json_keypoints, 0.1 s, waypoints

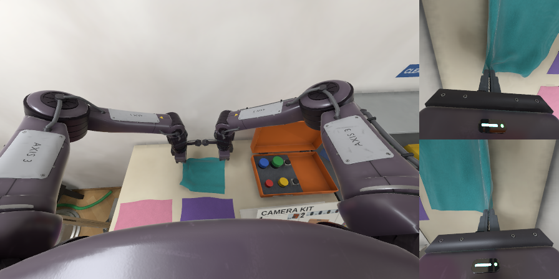R 484 -88 59, 0 -1 -100, 100 1 0, 2. L 482 115 58, -1 0 -100, -100 -1 1, 2. Base. Head -3 54. Camera 130 -3 734, 58 -3 -82, -5 -100 0
{"right": {"points": [484.7, -87.4, 178.9, 473.3, -88.3, 58.9, 495.4, -88.1, 58.8]}, "left": {"points": [482.6, 115.5, 178.4, 470.8, 115.3, 58.5, 492.9, 115.6, 58.4]}, "base": [0.0, 0.0, 0.000], "head": [-0.050, 0.949]}

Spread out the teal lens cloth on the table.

{"right": {"points": [495.1, -88.8, 163.9, 484.4, -88.9, 43.9, 504.4, -88.5, 43.8]}, "left": {"points": [492.4, 114.8, 158.4, 481.9, 114.7, 38.5, 501.9, 115.2, 38.4]}, "base": [-0.2, 0.0, 0.000], "head": [-0.033, 0.949]}
